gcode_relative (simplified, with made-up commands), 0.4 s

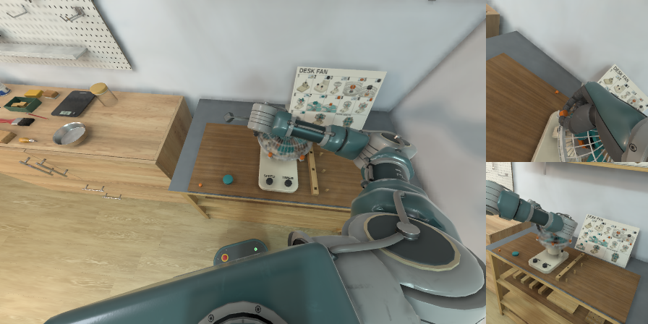R 542 -178 197, 5 -3 -100, 94 -35 6, 3, tips 15 33 125, 16 59 125, 6 43 74, -10 40 66, -21 39 59. Base. Head -14 60. Camera 118 -20 724, 48 -11 -87, -23 -97 0

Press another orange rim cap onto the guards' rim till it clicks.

G91 G1 X-0.1 Y0.9 Z2.2 A0.0 B0.0 C0.0 S0.0
M100 (thumb) 0.5 3.6 -1.9
M100 (index) 0.9 -4.8 -2.6
M100 (middle) 0.0 0.2 -2.1
M100 (ring) 0.1 -0.1 -3.5
M100 (little) 1.0 1.0 -2.6
